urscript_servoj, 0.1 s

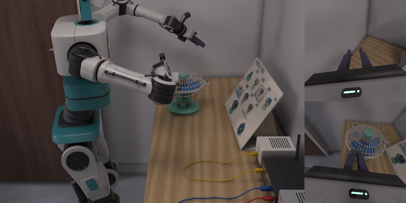R joints 76 31 -97 116 -128 36 28, 419 93 173, 26 71 -65, 94 -33 0, 15. L joints 105 58 -117 95 -137 60 85, 655 440 258, 69 37 -62, 47 -88 0, 34. Torso joints 391. Base. Camera 166 -1497 917, 9 89 -45, 99 -13 -5
servoj([1.3275, 0.5484, -1.6958, 2.0247, -2.2356, 0.6303, 0.4836]) # right
rq_move(225) # right
servoj([1.8269, 1.0145, -2.0343, 1.6656, -2.3962, 1.0398, 1.4801]) # left
rq_move(187) # left
set_torso([0.391])
set_base([0.000, 0.000, 0.0000])

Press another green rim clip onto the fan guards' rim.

servoj([1.3243, 0.5491, -1.6938, 2.0249, -2.2389, 0.6301, 0.4834]) # right
rq_move(197) # right
set_base([0.000, 0.000, -0.0003])
